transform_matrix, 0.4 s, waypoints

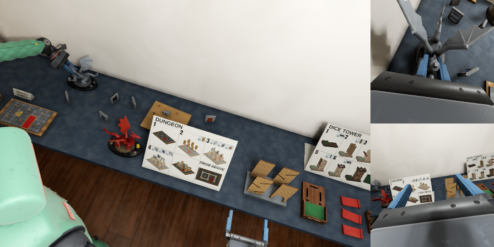R 563 -478 1222, 87 49 -7, 49 -87 4, 110. L 667 774 894, 38 -63 -68, -83 -55 5, 21. Base. Camera 100 -441 2187, 49 32 -81, 68 -72 13
right matrix: 0.043 0.490 0.871 0.563 0.075 -0.870 0.487 -0.478 0.996 0.045 -0.074 1.222; gripper: 0.110
left matrix: 0.406 -0.831 0.381 0.667 -0.547 -0.554 -0.628 0.774 0.732 0.047 -0.679 0.894; gripper: 0.021
base: 0.000 0.000 0.000

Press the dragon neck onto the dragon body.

right matrix: 0.042 0.490 0.871 0.562 0.071 -0.871 0.487 -0.480 0.997 0.042 -0.071 1.221
left matrix: 0.404 -0.833 0.378 0.666 -0.545 -0.551 -0.632 0.774 0.735 0.049 -0.677 0.901; gripper: 0.000
base: 0.000 0.000 -0.001
